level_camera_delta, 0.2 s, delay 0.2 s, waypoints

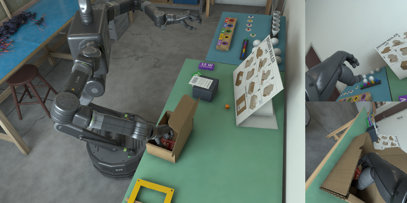R -15 1006 725, 38 90 -19, 45 0 89, 30, tips 15 15 124, 15 75 125, 6 45 62, -10 43 56, -22 42 51. L 191 772 1377, 78 62 -10, -61 79 8, 30, tips 15 -24 125, 23 -69 125, 6 -69 125, -10 -40 66, -21 -39 59. Base. Camera 1825, -6 70 71, 100 9 0

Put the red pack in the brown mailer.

R501502500500500501505t500496500i500504500m500500500r500500500l501499501 L500500500500500500501t500500500i500500500m500500500r500500500l500500500 B500500500
